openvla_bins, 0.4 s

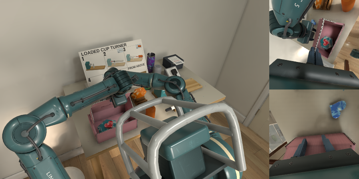R -146 98 958, -18 81 56, 86 -14 49, 51. L -100 39 769, -28 32 91, 38 90 -20, 2. Base. Camera 756, 0 -77 -64

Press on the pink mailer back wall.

128 129 128 128 128 128 117 129 130 128 137 125 133 7 128 128 128
